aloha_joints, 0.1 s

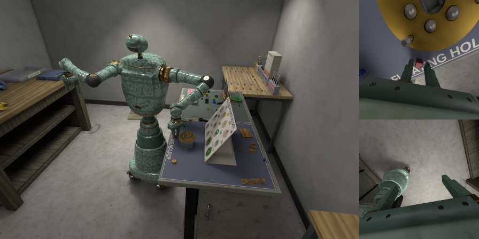R joints 92 -13 75 117 38 131 28, 320 -477 224, 0 0 -100, 0 -100 0, 110. L joints -46 96 20 124 96 -74 -54, 310 407 26, 0 0 -100, 90 -44 0, 27. Torso joints 382. Base. Camera 1351 846 849, -79 -31 -52, -38 93 1
[-0.798, 1.671, 0.356, 2.162, 1.672, -1.296, -0.945, 0.25, 1.609, -0.224, 1.306, 2.046, 0.661, 2.291, 0.482, 1.00, 0.382, 0.000, 0.000, 0.000]

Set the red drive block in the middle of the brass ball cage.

[-0.793, 1.665, 0.356, 2.163, 1.675, -1.304, -0.947, 0.00, 1.609, -0.224, 1.306, 2.046, 0.661, 2.291, 0.482, 1.00, 0.382, 0.000, 0.000, 0.000]
